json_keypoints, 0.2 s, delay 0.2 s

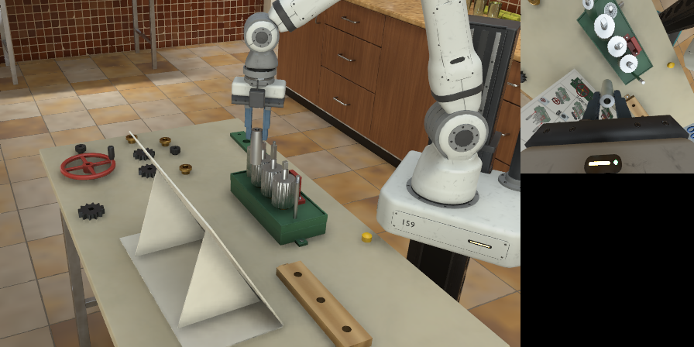R 275 -381 253, 0 -1 -100, -38 92 -1, 25. Base. Camera 1325 170 776, -79 -40 -47, -47 88 4
{"arm": {"points": [275.5, -380.7, 372.9, 284.1, -402.2, 253.0, 266.9, -360.6, 252.8]}, "base": [0.0, 0.0, 0.000]}

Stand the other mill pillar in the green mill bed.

{"arm": {"points": [250.8, -298.0, 375.7, 255.0, -306.3, 255.6, 246.5, -288.2, 255.7]}, "base": [0.1, 0.0, 0.000]}
